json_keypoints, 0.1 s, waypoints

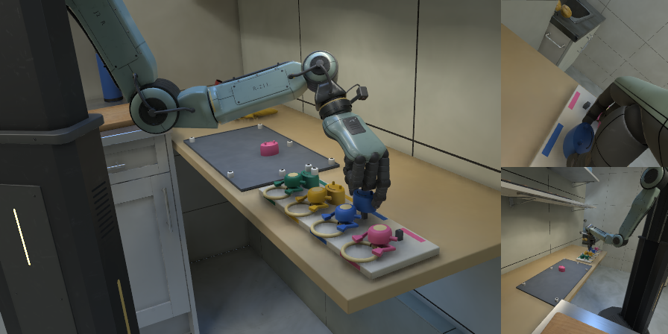R 141 -553 73, 0 1 -100, -74 -67 0, 31, tips 19 22 149, 20 90 150, 8 55 76, -13 52 67. Base. Camera -778 -619 493, 89 29 -36, 28 -96 -8
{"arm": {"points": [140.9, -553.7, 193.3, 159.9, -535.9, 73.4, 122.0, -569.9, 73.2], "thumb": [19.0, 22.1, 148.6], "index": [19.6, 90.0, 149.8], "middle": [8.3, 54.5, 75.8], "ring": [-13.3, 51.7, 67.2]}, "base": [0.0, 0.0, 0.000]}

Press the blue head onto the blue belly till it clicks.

{"arm": {"points": [141.7, -553.2, 191.2, 154.7, -540.3, 71.2, 128.4, -564.2, 71.1], "thumb": [21.8, 52.5, 141.7], "index": [23.6, 59.4, 141.9], "middle": [8.4, 54.1, 76.0], "ring": [-13.3, 51.8, 67.1]}, "base": [-1.1, 0.0, 0.000]}
